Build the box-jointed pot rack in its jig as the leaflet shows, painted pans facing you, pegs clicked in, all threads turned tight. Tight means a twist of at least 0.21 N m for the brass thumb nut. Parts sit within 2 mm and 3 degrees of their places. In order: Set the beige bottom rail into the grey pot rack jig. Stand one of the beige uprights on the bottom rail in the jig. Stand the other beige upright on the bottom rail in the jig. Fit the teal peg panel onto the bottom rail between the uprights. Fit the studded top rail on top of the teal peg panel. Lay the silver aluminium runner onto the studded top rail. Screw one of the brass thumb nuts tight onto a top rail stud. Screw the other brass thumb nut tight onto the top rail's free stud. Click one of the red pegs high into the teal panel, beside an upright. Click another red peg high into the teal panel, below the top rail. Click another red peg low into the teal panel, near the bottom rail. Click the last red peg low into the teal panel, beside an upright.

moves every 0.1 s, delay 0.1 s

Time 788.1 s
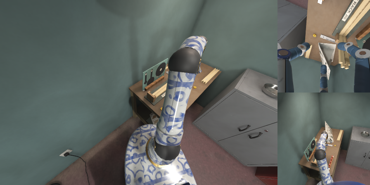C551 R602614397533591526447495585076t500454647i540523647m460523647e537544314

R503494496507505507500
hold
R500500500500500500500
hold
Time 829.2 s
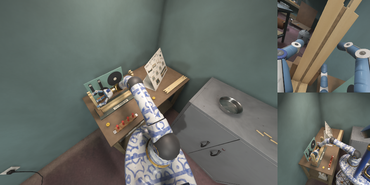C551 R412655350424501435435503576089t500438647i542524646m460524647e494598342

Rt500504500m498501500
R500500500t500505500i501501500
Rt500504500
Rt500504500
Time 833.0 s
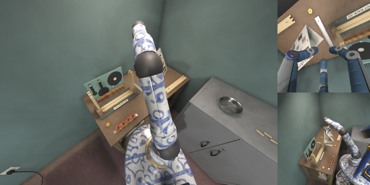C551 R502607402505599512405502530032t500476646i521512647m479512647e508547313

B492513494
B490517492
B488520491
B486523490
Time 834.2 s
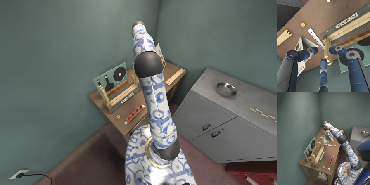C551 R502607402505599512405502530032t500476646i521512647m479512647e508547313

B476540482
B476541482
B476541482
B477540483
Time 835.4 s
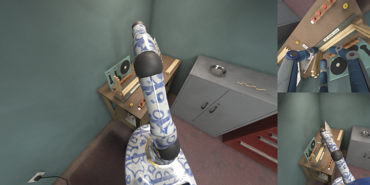C551 R502607402505599512405502530032t500476646i521512647m479512647e508547313

B488520491
B490516493
B493512494
B495509496
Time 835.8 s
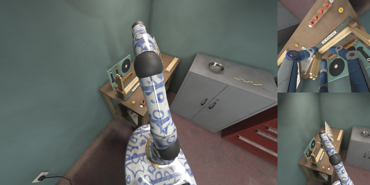C551 R502607402506599512405502530032t500476646i521512647m479512647e508547313

B497505498
B500503499
B504506497
B509513494
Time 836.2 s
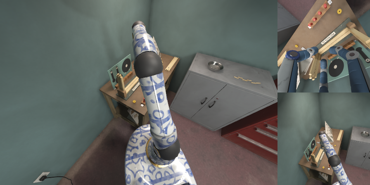C551 R502606402505599512405502530032t500476646i521512647m479512647e508547314

B515521491
B520528487
B525535484
B529541481
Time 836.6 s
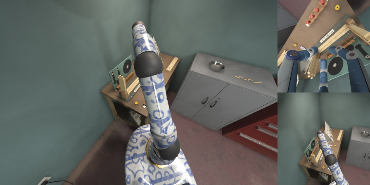C551 R502607402505599512405502530032t500476646i521512647m479512647e508547313

B533545479
B536549478
B538552476
B539553475
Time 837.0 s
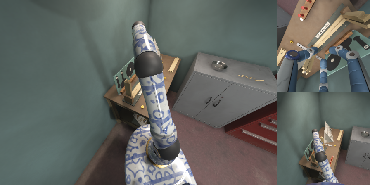C551 R502607402505599512405502530032t500476646i521512647m479512647e507547313

B540554475
B540554475
B538552476
B536549478
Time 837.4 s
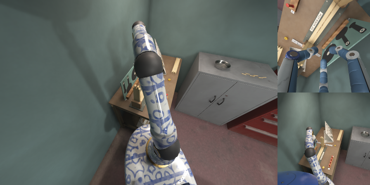C551 R502607402505599512405502530032t500476646i521512647m479512647e508547313

B533546479
B530542481
B526536484
B521529487
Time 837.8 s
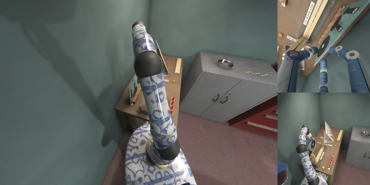C551 R502607402506599512405502530032t500476646i521512647m479512647e508547313

B515522489
B510515493
B505507497
hold
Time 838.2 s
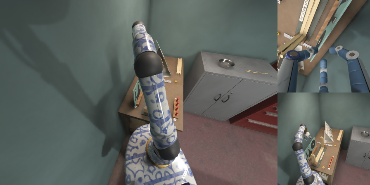C551 R502607402506599512405502530032t500476646i521512647m479512647e507547314

hold
hold
hold
R500511499
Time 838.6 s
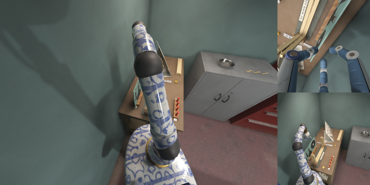C551 R502607402506599512405502530032t500476646i521512647m479512647e508547313

R499524497
R498533496
R498536496500499500500
R498532496
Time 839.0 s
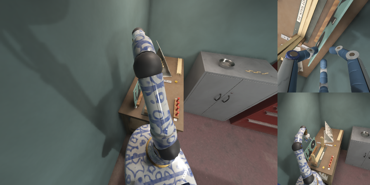C551 R502616401506599512405502530032t500476646i521512647m479512647e507546313

R498525497
R500513498
hold
R500500500
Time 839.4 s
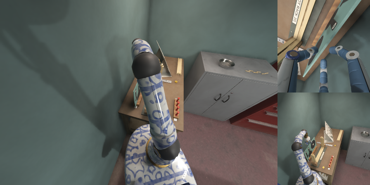C551 R501627400505599512404502529032t500476646i521512647m479512647e506547313

hold
R500501500
R501509500
R501518499
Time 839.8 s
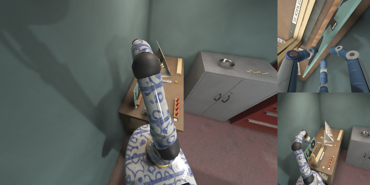C551 R501627400505599512404502529032t500476646i521512647m479512647e506547313

R500519499
R500515500
R500508500
hold
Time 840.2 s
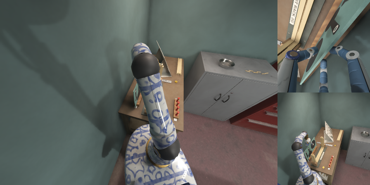C551 R501635400505599512404502529032t500476646i521512647m479512647e505548314

hold
R500500500t500502500i497498500m503499500
Rt500504500i495497500m505498500
Rt500504500
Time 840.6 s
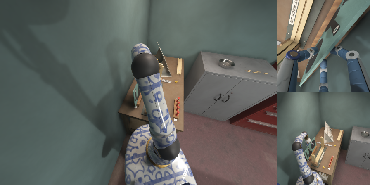C551 R501635399505599512404502529029t500477646i519511647m480511647e505548315

Rt500504500i495497500m505497500
Rt500504500i495497500m504497500
Rt500504500i495497500m504497500
Rt500504501i495497500m505497500
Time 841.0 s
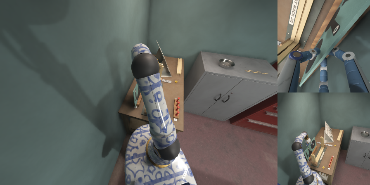C551 R501635399505599512404502529017t500482646i513508647m486508647e505548315

Rt500504501i495497500m505497500
Rt500505500i495497500m505497500
Rt500501499i494497499m505497499
Rt500503499i497498499m502499499
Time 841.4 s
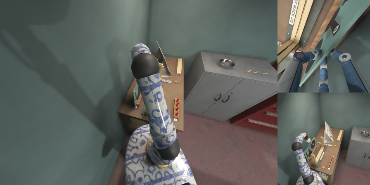C551 R501635399505599512404502529007t500486648i508506648m491506647e505548315

Rt500512494i488491491m512492492
Rt500522488i478486482m522487483
Rt500527482i472482474m528483475
R500498500t500526483i474483476
R500489500t500525484i473483475
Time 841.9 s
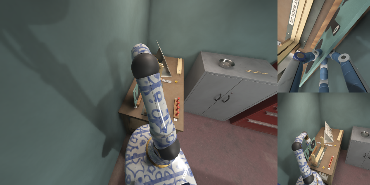C551 R501636399505599512404502529001t500488646i505504646m494504645e505548315

R500480500
R500474499
R500473500
R500480500
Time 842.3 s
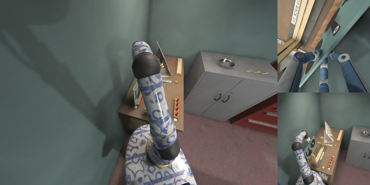C551 R501630399506599512404502529001t500488646i505504646m495504645e506547313

hold
hold
hold
hold
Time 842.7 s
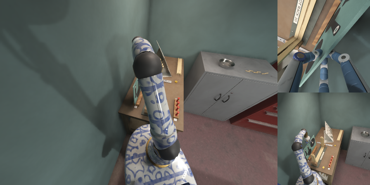C551 R501624399505599512404502529001t500488646i505504645m495504645e507546312

R500494499e496496499
R500486499e496488499
R500478499500501499500e499481500
R501475500e500479500
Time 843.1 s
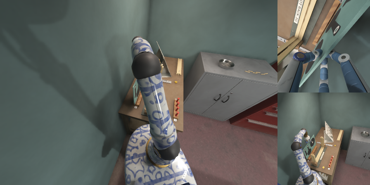C551 R501624399505599512404502529001t500488646i505504645m495504645e506545312

R500475500500500500500e500479500
R500479500e500480500
R500486499e500482501
Re499491501
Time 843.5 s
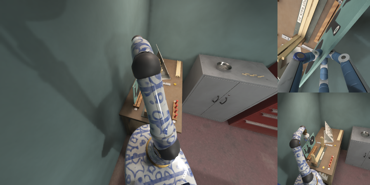C551 R501623400506599512405502530001t500488646i505504645m495504645e506546312

R500499500
hold
hold
hold
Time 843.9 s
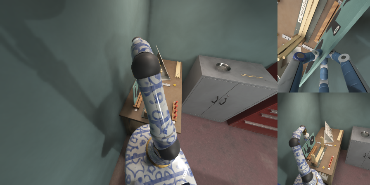C551 R501625399506599511405502530001t500488646i505504645m495504645e506547312

R508484499
R516469498
R521459496501500500500
R523454496
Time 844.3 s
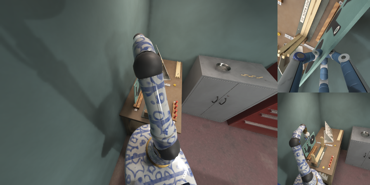C551 R505618399506599512404502530001t500489646i505504645m495504645e508545311

R524452496501499500500
R525453497502500500500
R525453496502500500500
R525453496502500499500
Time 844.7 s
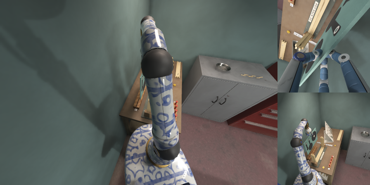C551 R514600398506599514404501529001t500488646i505504645m495504645e514541307

R527455496502500499500
R529460496500500500500
R533472494497499502500
R534486494494499502500
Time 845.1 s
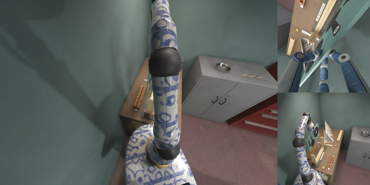C551 R527578396506598516404501529001t500488646i505504645m495504645e519541308

R524495495495500502500
R511500498497500501500
R503502498
R501503499
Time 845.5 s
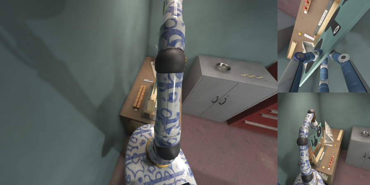C551 R537575394503599510404500528001t500489646i505504645m495504645e525543313

R500503500
R500502500
R500501500
hold
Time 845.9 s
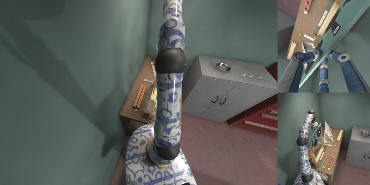C551 R538577394503600509404500528001t500488646i505504645m495504645e524543312

R500499499
hold
hold
hold
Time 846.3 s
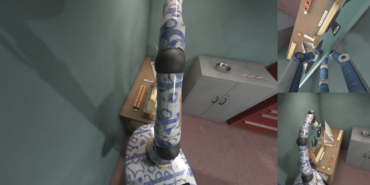C551 R538577394503600509404500528001t500488646i505504645m495504645e524543312

hold
R498500496
R497502493499500500500
R497503491
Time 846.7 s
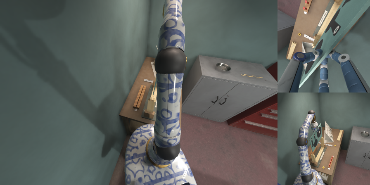C551 R537578393503600509404500528001t500488646i505504645m495504645e524542311

R498505493499500499500
R498506495
R498508497
R500508497
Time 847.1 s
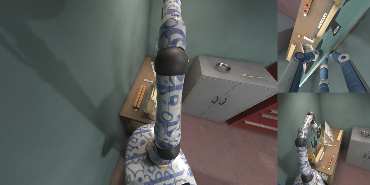C551 R536580391504600508404501528001t500488646i505504645m495504645e523540308

R500507498
R500504498
hold
R500499500
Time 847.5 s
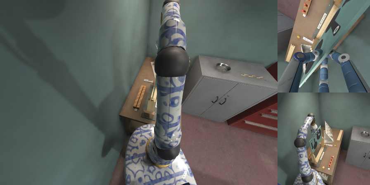C551 R536584390504600508404501528001t500488646i505504645m495504645e523539306

hold
hold
R500501500
R500504500
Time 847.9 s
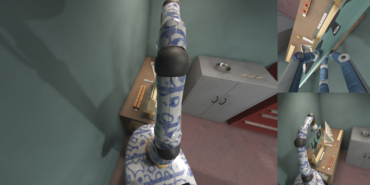C551 R536584390504600508404501528001t500488646i505504645m495504645e523539306

R499505500
R500504500e496500499
R501502501e497501502
R501500503e499503504
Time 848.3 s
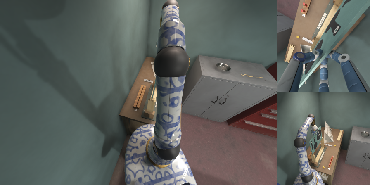C551 R536586390504600508404501528001t500488646i505504645m495504645e522539305

R501501503
R500504501
R499505498501500500500
R499505496
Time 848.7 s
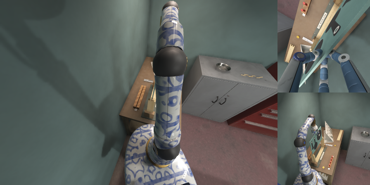C551 R537588391504600508404501528001t500488646i505504645m495504645e522540307

R499505495501500500500
R499505496502500500500
R499502497
hold
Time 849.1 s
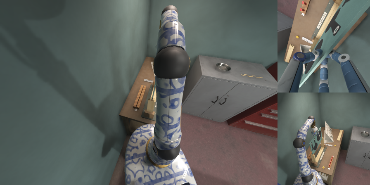C551 R536590390504599510404501528001t500489646i505504645m495504645e522538303

hold
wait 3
R501498499
hold
hold
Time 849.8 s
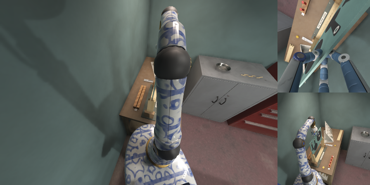C551 R536591389504599511404501528001t500489646i505504645m495504645e522537302

R500498500
hold
R500501500
R500514499
R499528499
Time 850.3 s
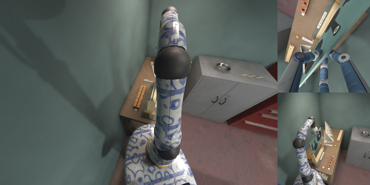C551 R536592389504599511404501528001t500489646i505504645m495504645e522537302

R499537500
R500540500
R501541499
R500541499
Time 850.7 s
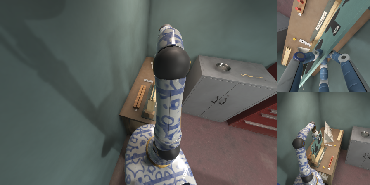C551 R536609389504599510404501528001t500489646i505504645m495504645e521537302

R500541500
R500541500
R500541499
R500540499e493508513
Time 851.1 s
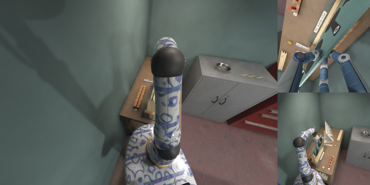C551 R536626389504599510404501528001t500489646i505504645m495504645e520539306

R500534500
R500527499
R501518499
R500511499
